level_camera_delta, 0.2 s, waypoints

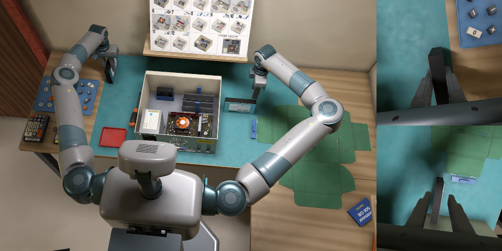R 284 1364 860, 0 100 0, -10 0 -100, 40. L -415 1481 1083, 0 100 0, -100 0 10, 26. Base. Camera 2401, -1 89 45, 100 1 0

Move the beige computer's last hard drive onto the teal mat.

R500500499 L501504500500500500474 B500500500
